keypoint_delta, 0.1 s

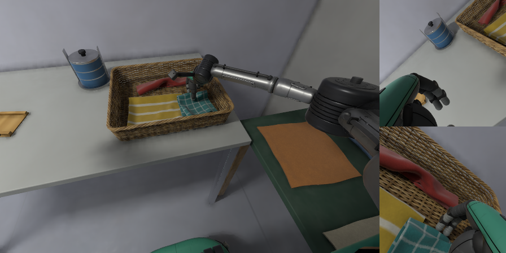R 21 458 571, -2 100 7, -19 -7 98, 33, tips 15 22 124, 24 71 126, 6 71 125, -10 40 66, -21 39 59. L -415 291 195, -1 100 0, 17 0 -98, 31, tips 15 -24 124, 24 -69 125, 6 -70 125, -10 -40 66, -21 -39 59. Base. Head -15 44. Camera 492, 2 76 65, 100 -3 0

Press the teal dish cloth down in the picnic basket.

R498484510497502509497498509t500500500i500501500m500500500r500500500l500501500 L500500500499500504501500495t500500499i500499501m500500500r500500500l500500500
